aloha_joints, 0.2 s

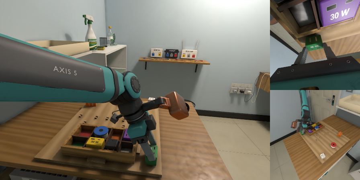R joints 28 -15 128 -28 60 79, 416 -294 55, -4 -44 -90, 100 -9 0, 53. Camera 58 -268 402, 92 9 -37, 11 -99 3
[0.497, -0.263, 2.229, -0.485, 1.041, 1.381, 0.49]

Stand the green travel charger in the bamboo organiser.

[0.497, -0.267, 2.220, -0.479, 1.052, 1.373, 0.47]
